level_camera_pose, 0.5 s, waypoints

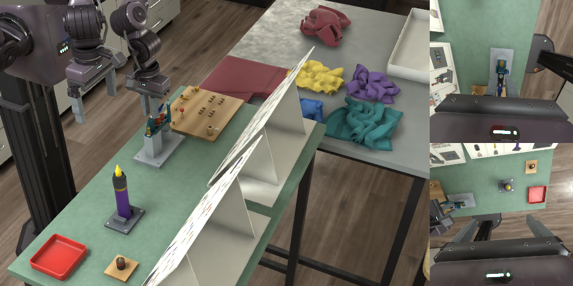R -269 720 1018, 0 100 0, -44 0 -90, 110. L -175 888 1218, 0 100 0, -90 0 44, 16. Base. Camera 1047, 0 63 77, 100 0 0
R433680504500600500456500410110 L456722554500600500410500544016 B500500500

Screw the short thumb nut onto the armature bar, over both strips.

R433680505500600500456500410110 L458713569501600500423500564025
